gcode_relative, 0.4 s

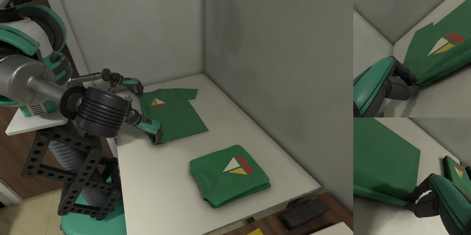R 363 -135 803, -1 1 -100, 98 -22 -1, 0, tips 14 38 125, 22 51 126, 8 52 126, -12 48 122, -28 50 109. L 365 285 803, 26 0 -97, -97 -1 -26, 1, tips 16 -37 125, 22 -53 126, 4 -52 126, -12 -48 122, -28 -49 109. Base. Camera 305 -790 1419, 20 76 -62, 95 -31 -8

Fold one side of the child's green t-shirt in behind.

T1 G91 G1 X-3.2 Y0.1 Z1.8 A0.0 B0.0 C0.0 S50.6
T1 M100 (thumb) -4.1 -58.2 15.2
T1 M100 (index) 1.6 44.8 6.6
T1 M100 (middle) -1.0 34.5 3.8
T1 M100 (ring) -0.5 27.0 0.1
T1 M100 (little) 0.5 25.7 -0.3
T2 G91 G1 X-3.3 Y-0.1 Z2.1 A0.0 B1.4 C0.0 S49.7
T2 M100 (thumb) -4.4 56.9 14.5
T2 M100 (index) 1.9 -44.5 7.5
T2 M100 (middle) -0.4 -32.8 3.7
T2 M100 (ring) 0.4 -28.6 0.3
T2 M100 (little) 0.5 -25.7 -0.2
